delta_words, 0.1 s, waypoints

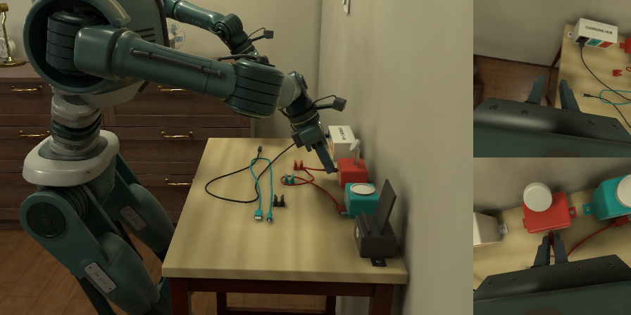R 207 456 1055, 45 89 -4, -7 -1 -100, 9. L 86 361 1404, 53 85 -9, -14 -1 -99, 30. Base. Camera 496, -1 38 93, 100 2 0

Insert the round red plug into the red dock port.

R right 11 up 1 near 1 ccw 1 close 9 L right 1 tipaway 0 B501500500
